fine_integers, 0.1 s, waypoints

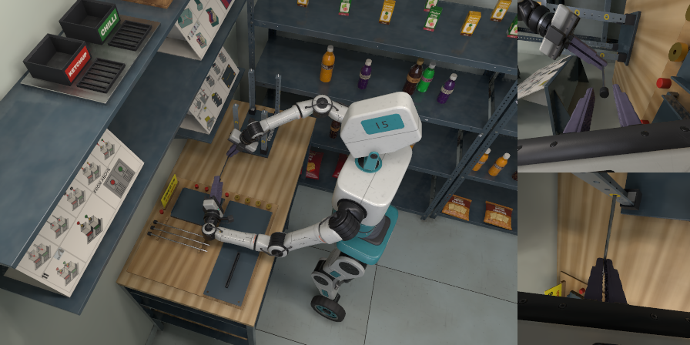R 687 34 117, 49 11 -86, -84 -19 -50, 5. L 649 194 115, 41 -91 -5, -25 -6 -97, 36. Base. Camera -24 976 1727, 28 -47 -83, -87 -50 -1
68657,3385,11691,-21049,16836,-4566,501,64932,19388,11480,-7366,20696,-20823,3589,0,0,0

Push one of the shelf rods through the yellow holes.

68646,3414,11711,-21040,16835,-4557,0,64921,19420,11507,-7317,20738,-20733,0,0,1,2
